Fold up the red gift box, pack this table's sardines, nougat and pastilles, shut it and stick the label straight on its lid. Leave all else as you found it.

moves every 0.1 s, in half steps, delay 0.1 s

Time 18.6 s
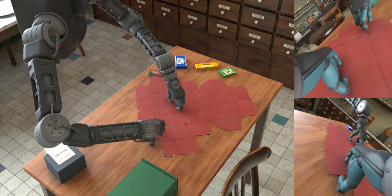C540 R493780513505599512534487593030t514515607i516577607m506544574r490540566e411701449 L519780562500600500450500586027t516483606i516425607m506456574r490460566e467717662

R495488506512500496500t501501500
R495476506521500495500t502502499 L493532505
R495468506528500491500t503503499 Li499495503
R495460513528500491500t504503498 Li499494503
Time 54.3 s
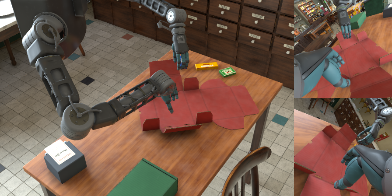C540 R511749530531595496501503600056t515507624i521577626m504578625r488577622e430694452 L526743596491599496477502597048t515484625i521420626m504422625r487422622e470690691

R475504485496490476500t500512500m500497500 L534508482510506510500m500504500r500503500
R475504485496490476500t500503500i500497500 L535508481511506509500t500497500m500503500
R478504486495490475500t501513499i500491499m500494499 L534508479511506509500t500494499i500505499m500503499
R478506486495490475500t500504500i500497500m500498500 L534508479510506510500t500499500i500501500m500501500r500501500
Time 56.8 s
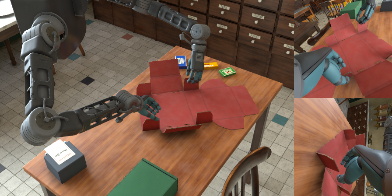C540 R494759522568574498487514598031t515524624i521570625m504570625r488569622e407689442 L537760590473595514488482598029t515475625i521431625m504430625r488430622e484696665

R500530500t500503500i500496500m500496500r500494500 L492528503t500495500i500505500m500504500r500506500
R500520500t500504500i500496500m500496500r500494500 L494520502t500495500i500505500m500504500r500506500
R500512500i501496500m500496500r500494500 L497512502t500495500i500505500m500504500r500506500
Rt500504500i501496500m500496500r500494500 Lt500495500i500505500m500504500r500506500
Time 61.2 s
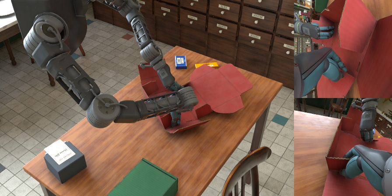C540 R513775528488598485487514598000t516542623i527550624m504551624r488546620e449702473 L522773587566572523486482597000t502457621i520454623m503445625r485439624e462710681

Rt505527486i492485492m500494497r501499499 L476528500499504496500t517473488i500507496r503513495
hold
hold
R494502499t504520491i497486494m500496498 L488512501501502502500t514479493i500505498m501507497r502509497
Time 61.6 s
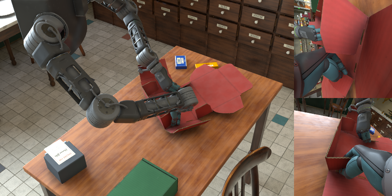C540 R513775527488598484487514598000t515545622i522552625m504551624r488547620e449702472 L522774586570568523485482597000t500457620i520459621m503445625r485437624e461711681

R501490502t501500500i501497499m500501500r500500501 L498498501499498503500t505493498i500501499m500502499r501504499
R503490501t500488503i502508501m500507501r499510501 L499486506495484518500t500502500i500499500m500499500r500499500
R507494503499498498500t500482504i502514502m500508501r499516502 L500476510491470533500t500504500i500496500m500497500r500497500
R527494511500486493500t501483504i500511501m500508501 L502466513488466542500t501505501i500495501m500495500r500495500
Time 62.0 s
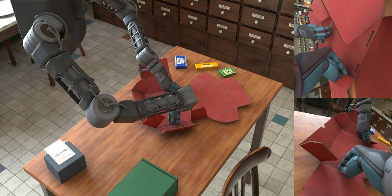C540 R513774528488598484487514598000t514546621i523553624m504553624r488550620e450702473 L521773587562574527479482596000t499459620i520457621m503444625r485436624e463710680

R546488522499474488500t501488502i499508500m500509501r500509501e540484538 L502464518485470549500t508518503i500479503m500484500r501489498
R555484535499470484500i497503500r500506500e547480548 L513460525484478555500t510521502i501471503m501487500r502493498
R547484548498472482500i498502500r500504500e541484545 L521460527482486556500t512515502i501480502m501490500r502495498
R511490565495484486500 L525460522481488557500t508505501i501489501m501496500r501499499
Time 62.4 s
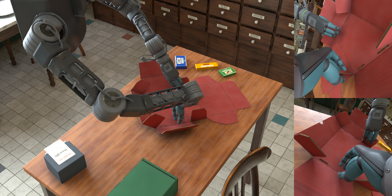C540 R523772533500598483471517594018t515530624i522564625m504563625r488563621e458699481 L522765591526593527467482593030t508477623i520434624m503430625r487427622e468703683

R475494580493502490500 L527464518479490558500t505500501
R448504584493520493500 L531466513479490558500
R446510576495528496500 L532472507481490554500
R464510547496522498500 L520482501488494535500t501499500r500501500
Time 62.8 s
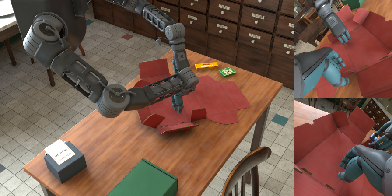C540 R518771549506597477477523594019t515530624i521564625m504564625r488564621e456702483 L527758594485598513467482593036t514479624i521428625m504428625r487427622e474699680

hold
hold
hold
R500500500
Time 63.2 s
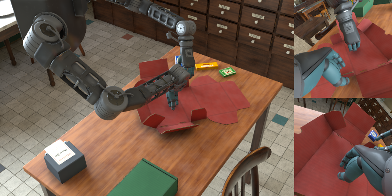C540 R515772553505597476483525595019t515530624i521564625m504564625r488564621e456702483 L528756594474596509467482593035t515478624i521428625m504427625r487427622e475699679

hold
R496504501501508502500 L496510501498506504500t500495500i500504500m500505500r500505500
R487510502501520502500 L490526500496518512500
R482514502501522502500 L486536497496520512500m500505500r500505500
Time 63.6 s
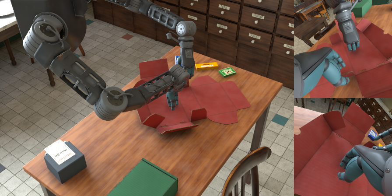C540 R513773553502597476490524596019t515530624i521564625m504564625r488564621e455703482 L527758594471595509473483595029t515475624i521431625m504431625r487431622e475700677

R484516499500512500500 L489536498t500496500i500504500m500505500r500505500
R492516496499504498500 L489530502t500496500m500505500r500505500
R498516494496500498500 L493522505t500496500i500504500m500505500r500505500
R501520487494500499500 L497512502500500500500t500496500i500504500m500505500r500506500
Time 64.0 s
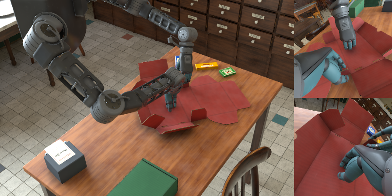C540 R512775553502597476495524597018t515530624i521562624m504564625r488564621e453704481 L525764594470595510478483596019t515471624i521435625m504437625r487437622e474702675

R502524482493500497500i500503501 Lt500496500i500504500m500505500r500506500
R503528476492500498500i499504502 Lt500496500i500504500m500505500r500506500
R501528477492500498500i499507503m500503502 Lt500496500i500504500m500505500r500506500
R499528481493500500500i499510504 Lt500496500i500504500m500506500r500506500
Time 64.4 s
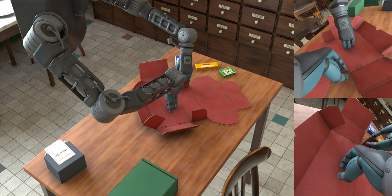C540 R513776552503596473496527596013t515530624i521556623m504560623r488564621e453704481 L525765594470595510478483596009t515466624i521440625m504443626r487444622e474702675

R496528483i500513504m500506504 Lt500496500i500504500m500506500r500505500
R493528486i500516504m500508504 Lt500501500i500504500r500501499
Ri501518504 Li500504500m500500499
Ri501520505m500510505 L497502499i500504500m500500499r501500499
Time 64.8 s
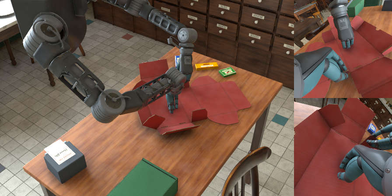C540 R513776551503596473496527596013t515530624i520556623m504560623r488564621e453704481 L525765594470595510478483596006t515467625i521445625m504446626r487446622e474702675

Ri501521505m500510505 L497504499503500501500t500499500i500505500
Ri501522505m500510505 L489504498504502492500t501493498i500502499m500503499
Ri501524505m499511506 L474500498507506478500t502481493i500507496m500506497r500502499
Ri501525504 L460500498509510464500t504471487i499513493m501509495r500504498
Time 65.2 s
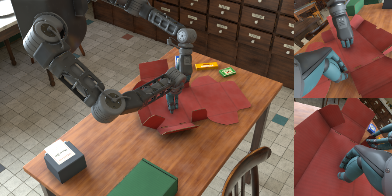C540 R513775551503596473496527596015t515530624i521557623m505562624r488564621e453704480 L524765594477596513478482596001t515463624i521448625m504446625r488446622e473702677

Ri501526504m499511505 L453504496511512456500t504471486i499515492m501511494
Ri501527504m499512505 L449510496512512453500t504473487m501512494r501504498
Ri501527504 L444516497513510455500t504474488i499516493
Ri501528504 L443520498513508459500
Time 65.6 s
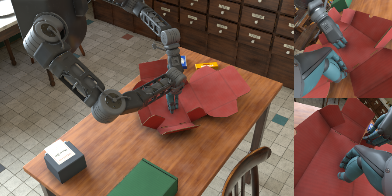C540 R514775550503596473496528596016t515530624i521559624m505563624r488564621e453704480 L518765592512597521480482596000t515461623i521448624m504447625r488448620e468702684

Ri501529503m498512505 L446524499512508460500r500501500
Ri501530503 L458524499508506470500e480512509
Ri500530503m498512506 L471518503505502487500
Ri500531503
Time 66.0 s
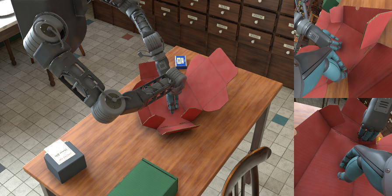C540 R514775550503596473496528596017t515530624i521560624m504564625r488564621e453704480 L513767591534591525480481596000t514461623i519448625m504448624r488448620e463704687

hold
Ri501532502
R492524496t500490500i500542499m498522504r500509500 L486514505503498501500
R497508499500500500500i500544498m498524503 L483520500503498498500
R495480496505492497500m498525502 L479524498504498495500
